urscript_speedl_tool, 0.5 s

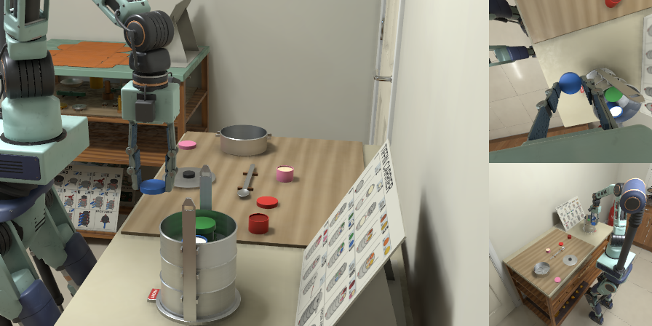R -165 508 1232, 0 100 1, 99 1 -13, 50. Base. Camera 1552, 1 36 93, 100 -2 0

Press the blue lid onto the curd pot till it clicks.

speedl(in_tool([-0.169, 0.114, -0.029, 0.00, 0.00, 0.01]), a=5)
rq_move(180)
set_base([0.000, 0.000, 0.000])
